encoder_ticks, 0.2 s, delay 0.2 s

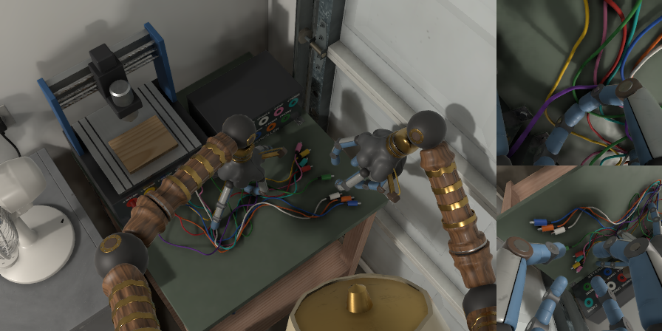R joints 37 39 -44 103 56 -106 -16, 723 -162 980, 17 46 -87, 62 64 46, 62, tips 0 -41 179, 41 0 179, 0 41 179, -41 0 179. L joints 24 66 -85 69 66 -87 98, 790 105 821, -1 0 -100, -60 -80 0, 0, tips 0 13 161, 139 0 163, 0 -2 161, -142 -1 161. Torso joints 354. Base. Camera 4 114 2301, 50 -2 -87, -9 -100 -3
2471,2492,1543,3223,2680,846,1864,62,0,-41,179,41,0,179,0,41,179,-41,0,179,2321,2796,1085,2838,2794,1063,3167,0,0,13,161,139,0,163,0,-2,161,-142,-1,161,354,0,0,2048

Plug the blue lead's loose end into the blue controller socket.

2471,2492,1544,3222,2680,846,1864,62,0,-40,179,40,0,179,0,40,179,-41,0,179,2328,2802,1076,2850,2799,1069,3178,0,0,8,157,129,0,170,0,7,153,-134,0,167,354,0,0,2048
